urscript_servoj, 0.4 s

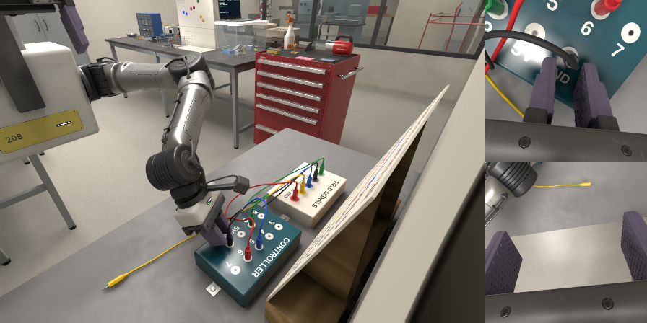R joints 124 14 -81 81 -83 102 -111, 521 -11 430, 42 0 -91, 0 -100 0, 94. L joints 100 18 -113 74 77 -70 85, 692 131 69, 41 20 -89, 42 -91 0, 20. Torso joints 253. Camera 961 -95 481, -56 62 -55, 75 67 0
servoj([2.1577, 0.2433, -1.4174, 1.4157, -1.4526, 1.7808, -1.9459]) # right
rq_move(0) # right
servoj([1.7457, 0.3223, -1.9657, 1.2944, 1.3360, -1.2255, 1.4910]) # left
rq_move(200) # left
set_torso([0.253])

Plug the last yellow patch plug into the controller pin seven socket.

servoj([1.7636, 0.3282, -1.9569, 1.3191, 1.3423, -1.2452, 1.4995]) # left
